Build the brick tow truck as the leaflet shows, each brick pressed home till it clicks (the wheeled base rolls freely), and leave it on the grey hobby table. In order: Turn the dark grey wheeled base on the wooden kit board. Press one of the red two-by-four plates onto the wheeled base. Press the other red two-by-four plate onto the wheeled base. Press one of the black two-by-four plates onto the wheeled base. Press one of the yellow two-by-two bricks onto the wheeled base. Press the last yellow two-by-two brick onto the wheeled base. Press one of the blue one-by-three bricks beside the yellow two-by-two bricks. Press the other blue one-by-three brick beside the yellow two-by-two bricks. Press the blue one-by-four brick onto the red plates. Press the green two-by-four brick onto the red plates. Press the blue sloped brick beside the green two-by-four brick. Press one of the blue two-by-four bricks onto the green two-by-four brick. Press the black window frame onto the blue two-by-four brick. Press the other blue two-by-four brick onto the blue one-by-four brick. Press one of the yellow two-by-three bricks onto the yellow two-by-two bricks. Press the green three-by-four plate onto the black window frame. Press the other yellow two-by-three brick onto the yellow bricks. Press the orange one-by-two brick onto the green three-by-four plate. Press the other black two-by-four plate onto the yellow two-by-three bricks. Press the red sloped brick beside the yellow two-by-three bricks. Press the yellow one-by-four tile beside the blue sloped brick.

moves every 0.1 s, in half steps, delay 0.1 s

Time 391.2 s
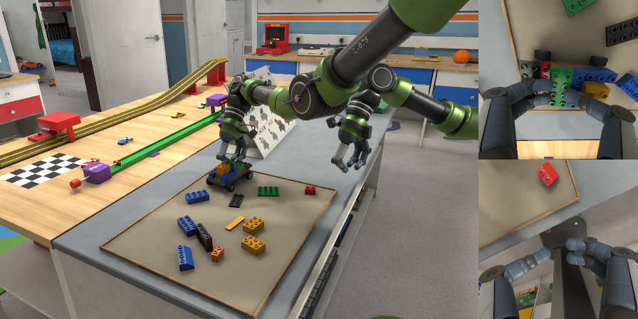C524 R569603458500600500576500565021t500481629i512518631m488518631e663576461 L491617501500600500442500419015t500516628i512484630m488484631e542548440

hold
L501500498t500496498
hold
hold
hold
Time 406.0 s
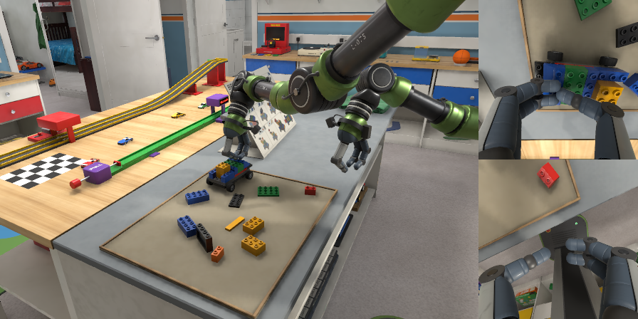C524 R569603458500600500576500565021t500481630i512518631m488518631e664576461 L495615505501600500441501419000t500506628i512494629m488494629e543545443

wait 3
L500494497t500503503i500497503m500498503
L500490497t500513509i500485511m500485511
L500484497t500531516i500473514m500473514
L502482497t500534513i500468512m500468512
L502486497t500526507i500470508m500470508
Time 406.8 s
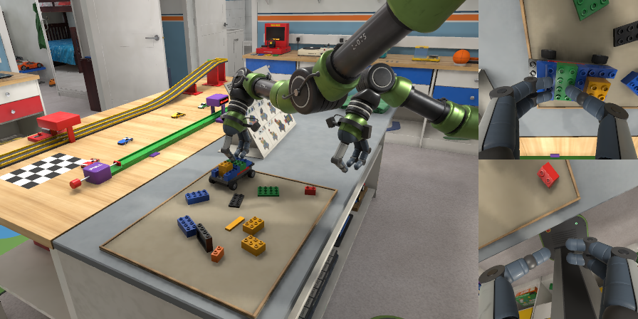C524 R569603458500600500576500565021t500481630i512518631m488518631e664576461 L494612506501600501441501419029t500525641i512479640m488479640e543545443

L501488498t500517502i500478504m500478504
L500480500t500508501i500492502m500491502
L501480498t500502501i500499501m500499501
L502480497t500499500i500502500
L503482500t500498500m500502500
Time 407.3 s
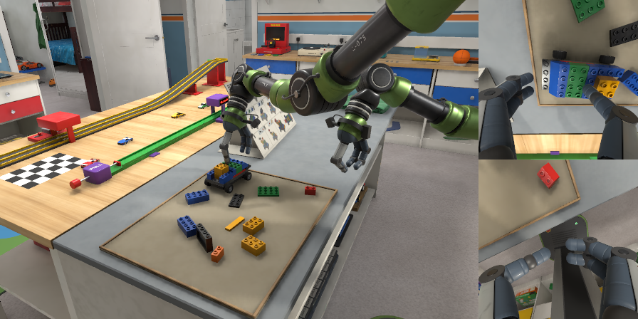C524 R569603458500600500576500565021t500481630i512518631m488518631e664576461 L495610506501600500441501419075t500547646i512455647m488454647e543546443

L505484504503500500500
L508486509504500498500
L513488515506500495500
L517490521508500493500
L519490522510500493500
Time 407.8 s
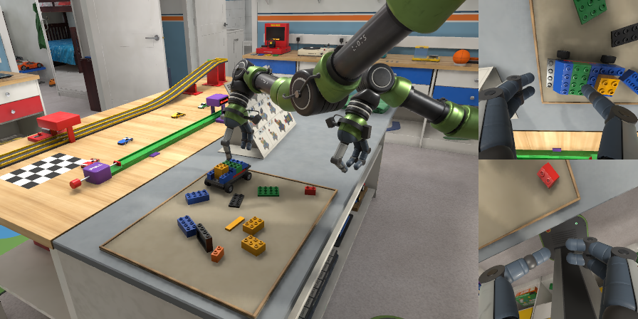C524 R569603458500600500576500565021t500481629i512518631m488518631e664576461 L496607507502600503441504419073t500545645i512456646m488456647e543546443

L519492522510500493500
L519494522509500494500
L517494518509500494500
L513498515
L508500509
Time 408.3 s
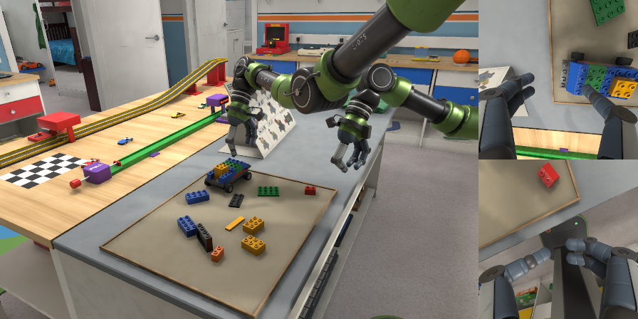C524 R569603458500600500576500565021t500481630i512518631m488518631e664576461 L499606512507599509442511420073t500545645i512456646m488456647e544545444

L508504506
L506504505503500500500
L506504505
L505504504
L504502501501500498500
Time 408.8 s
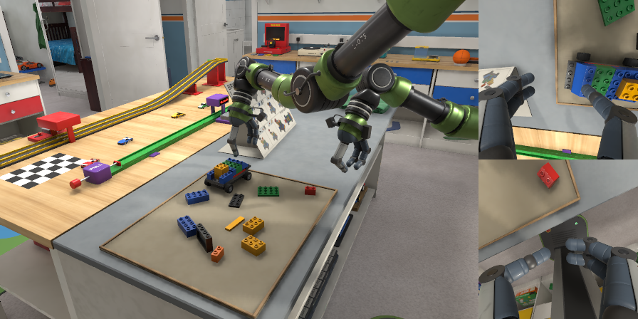C524 R569603458500600500576500565021t500481630i512518631m488518631e664576461 L501607514508599511442513420073t500545645i512456646m488456647e544545444

L503500500
hold
hold
L496504492
L492510484
L492518484
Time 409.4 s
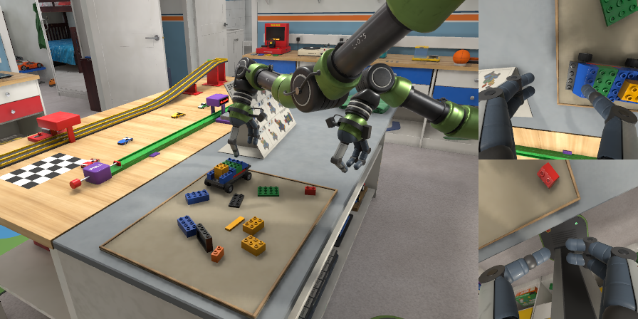C524 R569603458500600500576500565021t500481630i512518631m488518631e664576461 L501607514508599511442514420073t500545645i512456646m488456647e544544444

L497522488
L500524493
L502528494
L504536495
L504540495
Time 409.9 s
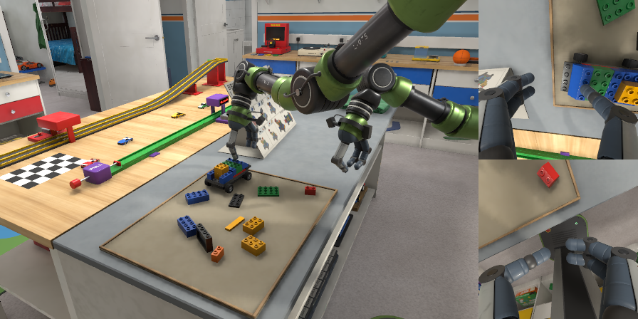C524 R569603457500600500576500565021t500481629i512518631m488518631e664575461 L500610512507599510442513420070t500543645i512456646m488456647e544545443

L504538495t500503501
L505534494t500505502
L504522495
L502510497t500507503
L501500498
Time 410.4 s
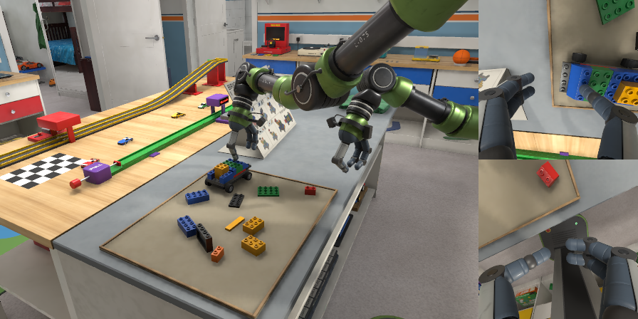C524 R570603457500600500576500565021t500481630i512518631m488518631e663576461 L500611512505599509442510419070t500542644i512456646m488456647e544544445

L500492500t500505502
L500482500
L501474498t500500501
L502474497t500498499
Lt500496499
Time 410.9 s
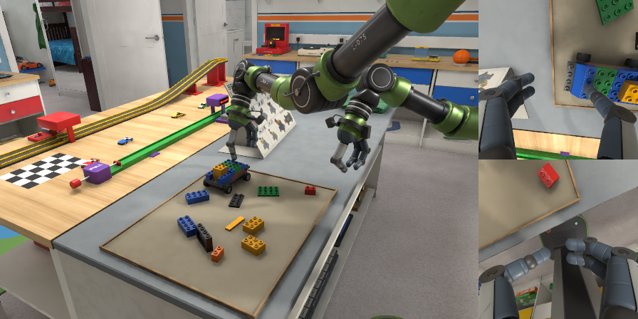C524 R569603458500600500576500565021t500481630i512518631m488518631e663576461 L500609513508599510442513420076t500549647i512456646m488456647e544545443

L501492498
hold
hold
hold
hold
